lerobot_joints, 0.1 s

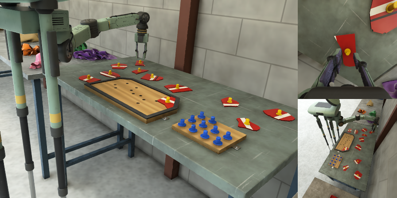R joints -33 98 85 53 -93 -99 129, 888 66 54, 0 0 -100, -49 87 0, 34. Torso joints 618. Base. Camera -447 -1044 446, 74 56 -37, 62 -78 6
{"j1.pos": -32.6, "j2.pos": 98.1, "j3.pos": 84.5, "j4.pos": 53.4, "j5.pos": -93.1, "j6.pos": -99.4, "j7.pos": 129.3, "grip.pos": 29, "t1.pos": 618.5, "forward.pos": 0.0, "left.pos": 0.0, "turn_left.pos": 0.0}

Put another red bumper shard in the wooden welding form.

{"j1.pos": -32.8, "j2.pos": 97.8, "j3.pos": 85.1, "j4.pos": 53.9, "j5.pos": -93.3, "j6.pos": -98.6, "j7.pos": 129.1, "grip.pos": 29, "t1.pos": 619.2, "forward.pos": 0.0, "left.pos": -0.1, "turn_left.pos": 0.0}
